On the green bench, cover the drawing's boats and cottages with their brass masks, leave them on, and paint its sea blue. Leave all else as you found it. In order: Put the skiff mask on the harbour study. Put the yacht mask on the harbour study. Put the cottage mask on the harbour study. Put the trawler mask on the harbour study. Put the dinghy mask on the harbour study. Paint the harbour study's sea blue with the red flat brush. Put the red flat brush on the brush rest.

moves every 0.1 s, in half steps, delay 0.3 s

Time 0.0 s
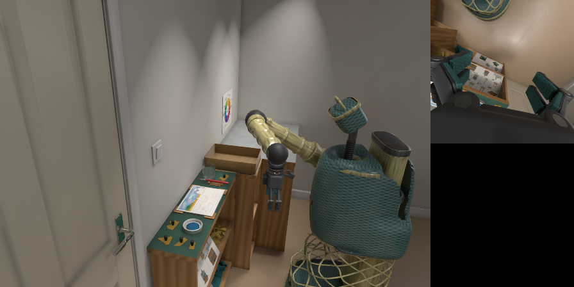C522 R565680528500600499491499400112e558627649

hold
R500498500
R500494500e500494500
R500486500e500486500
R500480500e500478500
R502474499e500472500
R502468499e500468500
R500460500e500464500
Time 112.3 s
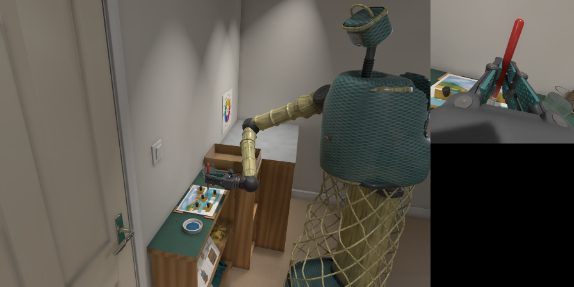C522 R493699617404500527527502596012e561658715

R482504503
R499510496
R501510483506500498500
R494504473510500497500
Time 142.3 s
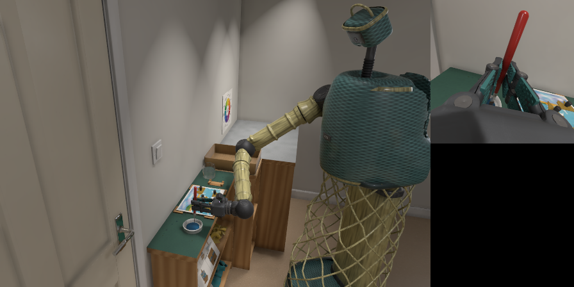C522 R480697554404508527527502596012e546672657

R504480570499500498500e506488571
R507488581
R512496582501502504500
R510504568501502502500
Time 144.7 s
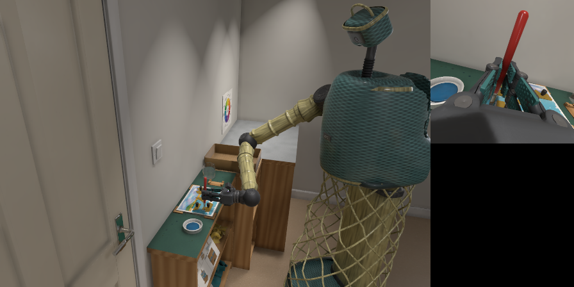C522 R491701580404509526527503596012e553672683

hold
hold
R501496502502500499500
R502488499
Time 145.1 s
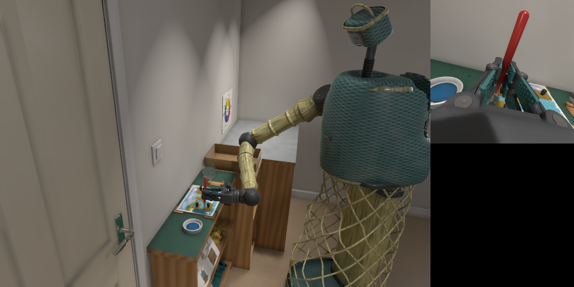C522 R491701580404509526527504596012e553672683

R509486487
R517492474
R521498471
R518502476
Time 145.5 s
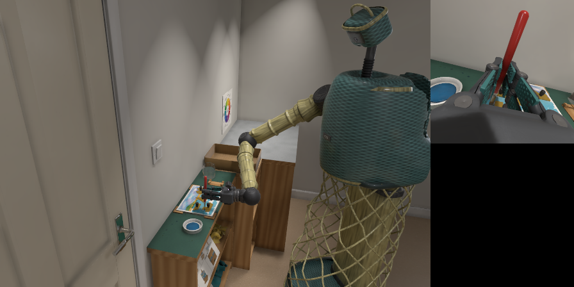C522 R492700580404509526527503596012e553672684

R511510486
R505516496
R501512504
R501504504
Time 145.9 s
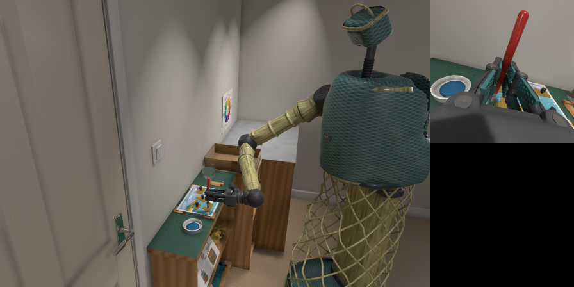C522 R496700575404509526527503596012e552674678

R502502506
R502500506
R502494506
R502488508
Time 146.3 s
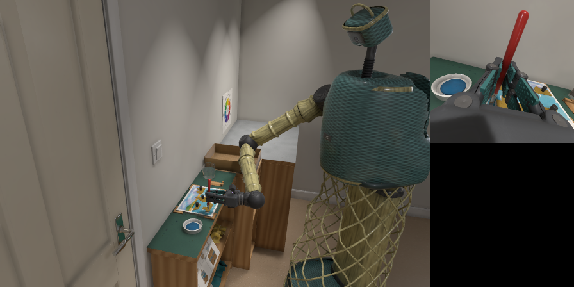C522 R496701575404508526526504596012e553674679

R513488523
R525494541e514498540
R529500550e518500547
R526502546e517498543
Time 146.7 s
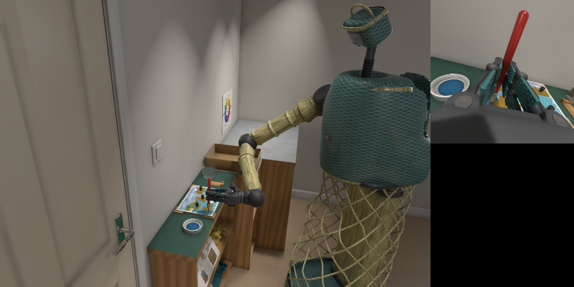C522 R497700578404509526527503596012e553673682

R517510530e514500527
R508516514
R502512506
hold
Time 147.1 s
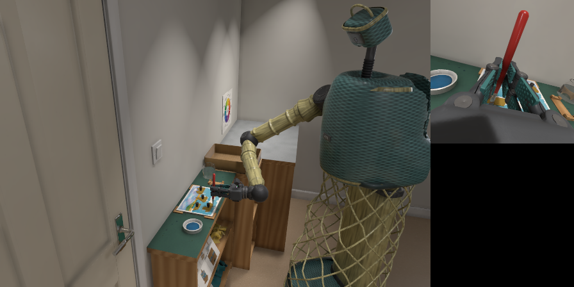C522 R502700587404509526526503596012e556673690

hold
R497488497508500498500
R495470491512500499500
R491454492508500500500
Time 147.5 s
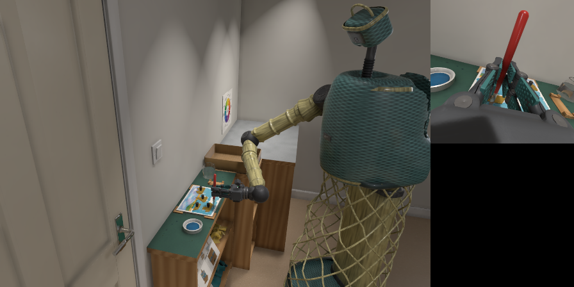C522 R503701588404508526526503596012e557673692

R490454501504502501500
R476468509500502500500
R464488513499500498500
R464500513500500500500
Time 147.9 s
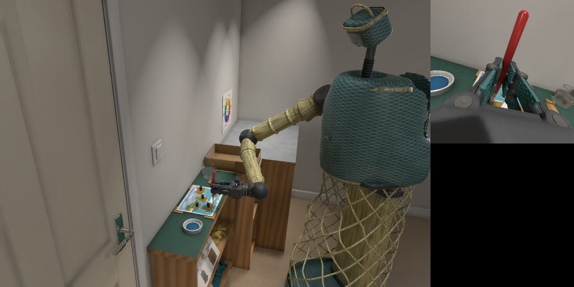C522 R502695587404508527526497596012e554670691

R472504510501498504500
R485526505
R494546502500500500500e513520496
R500546500
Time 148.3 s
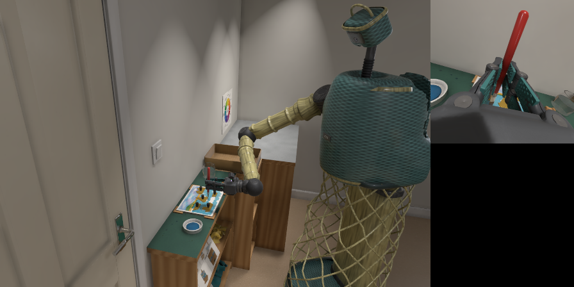C522 R495692590404507527527497596012e553667693

R501534502
R502518508498500499500
R505504517496500499500
R509504524
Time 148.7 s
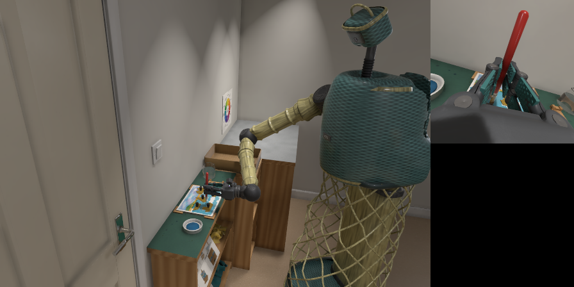C522 R493701590404507527527497596012e554669692

R509504529
R509504529498500501500
R508504527496500501500
R506502521
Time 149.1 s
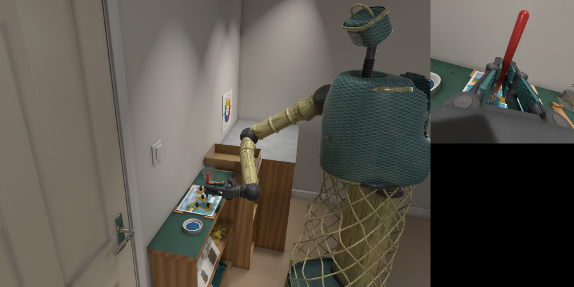C522 R494701594404507527527500596012e556669695

R503498512
R502492499505502496500
R503486495509500495500
R511488507508500498500
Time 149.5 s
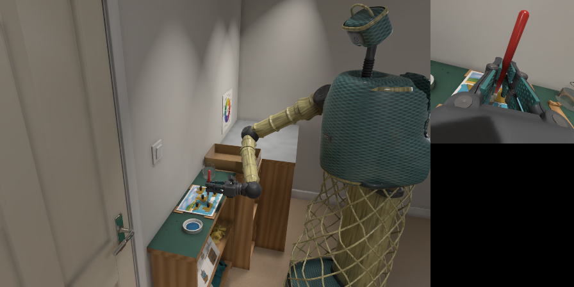C522 R495702599404507526526503596012e558668700

R517496522
R511508517
R504516507
R504514505498500501500
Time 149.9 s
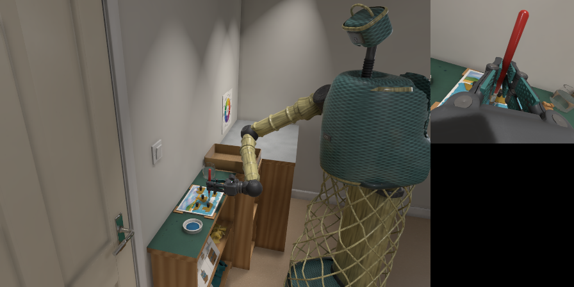C522 R497700600404508527527497596012e557666701

R506506513
R508504521498500499500
R507504525
R507504523
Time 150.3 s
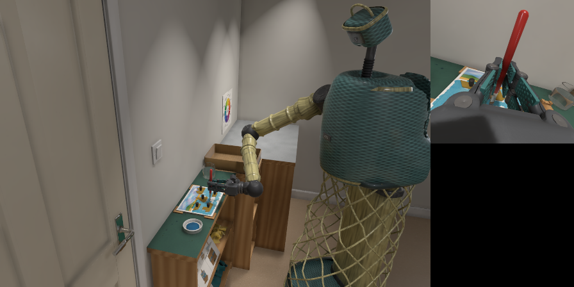C522 R498702602404507526526499596012e559666704

R507504523e513498521
R507504525500502500500
R506504527496502501500
R504504520
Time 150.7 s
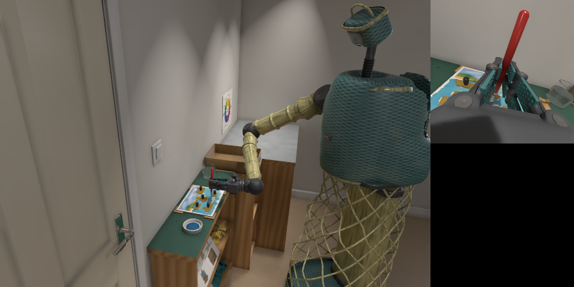C522 R500702608404507526526501597012e561665709

R503502510
R502502506
hold
hold
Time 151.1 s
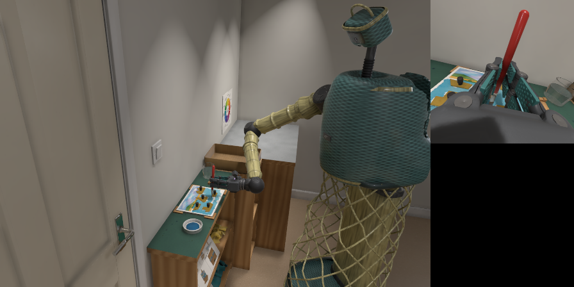C522 R501702611404507526527503596012e563665712

hold
R498498501
R500494500
R511492501501500502500
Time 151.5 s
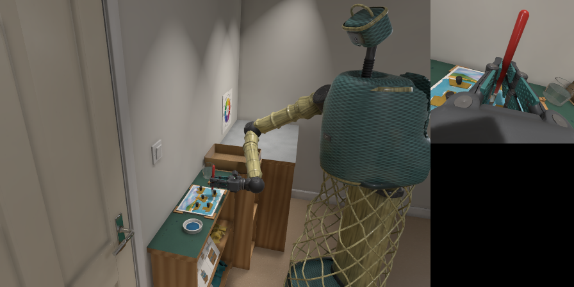C522 R501702612404507527527503596012e563664712

R521492502
R519502501501500502500
R508514498
R500512492502500499500
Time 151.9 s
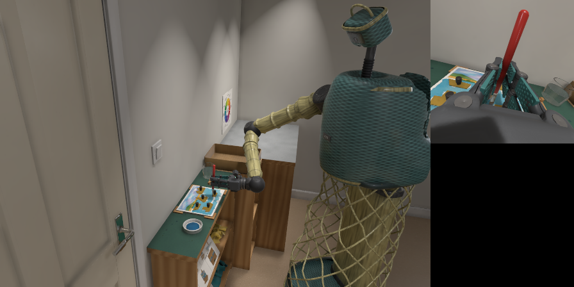C522 R502701612404506527527503596012e563664713

R495504485504500499500
R496504478
R495504475
R492504473
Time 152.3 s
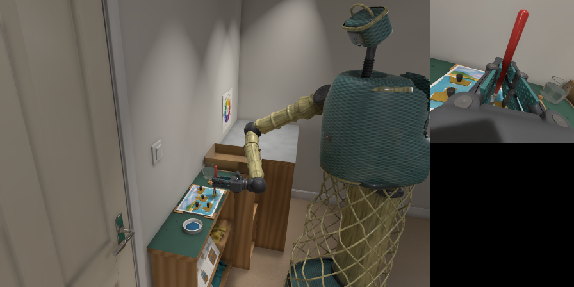C522 R504702611404505527527500596012e563665711

R493504475
R493504475
R492504473
R492506473501498498500e496512478
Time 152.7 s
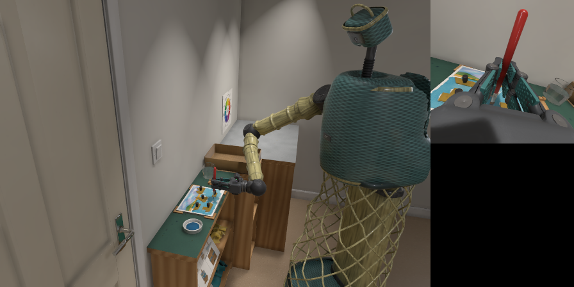C522 R503702607404505527527500596012e561666708

R492504473505498496500
R496502480
R499500488
R510494499
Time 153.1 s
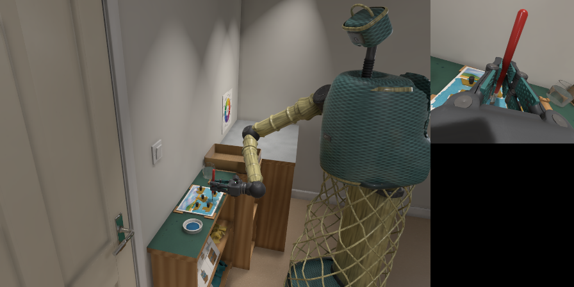C522 R501702602404505527527497596012e560668703

R521490506498500501500
R526492511
R524498512
R516508506
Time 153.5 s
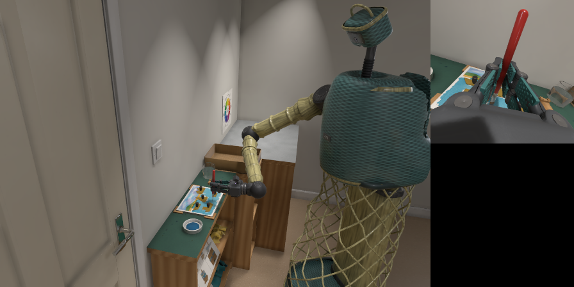C522 R502701600404506526526497596012e559668702

R507514502
R504510507498500501500
R505506515
R507506523
